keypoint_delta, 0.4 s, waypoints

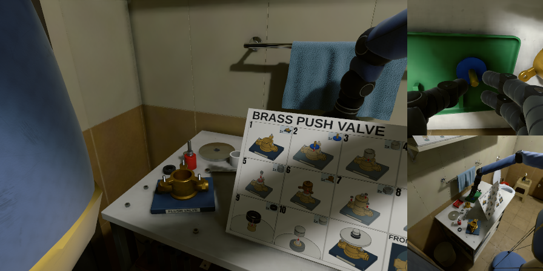R 357 428 722, -9 97 24, -93 -17 32, 19, tips 0 -22 176, 15 19 178, -15 20 178. Camera 1276, -2 42 91, 100 4 0

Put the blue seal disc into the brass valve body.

R500500500491498502510502496t500505500i500495500m500496500
